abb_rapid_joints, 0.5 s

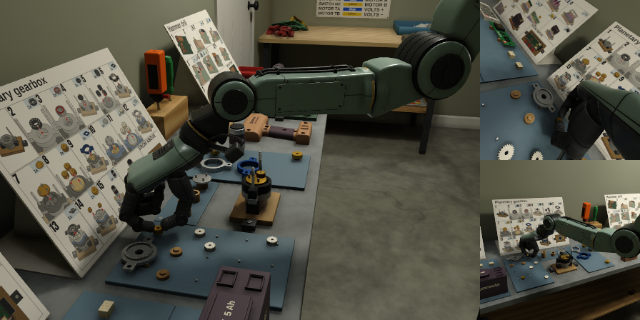R joints 2 25 66 2 -50 -3, 761 0 11, 6 0 -100, 100 1 6, 1, tips 22 40 129, 25 68 131, 8 52 85, -13 48 76. Torso joints 766. Camera 753 659 437, -19 -89 -42, -98 21 0
MoveAbsJ [2.2,24.6,65.8,2.2,-49.9,-3.5], vmax, fine, tool0;
g_MoveTo 0.7;
Set_thumb [22.4,40.3,128.8];
Set_index [24.8,68.1,130.6];
Set_middle [8.2,52.0,85.0];
Set_ring [-13.3,48.2,75.7];
Set_torso [765.9];

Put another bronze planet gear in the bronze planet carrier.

MoveAbsJ [2.2,24.4,68.2,2.1,-52.2,-3.4], vmax, fine, tool0;
g_MoveTo 0.5;
Set_thumb [23.3,45.4,126.7];
Set_index [25.5,63.4,128.7];
Set_middle [8.2,52.0,78.3];
Set_ring [-13.3,49.3,70.5];
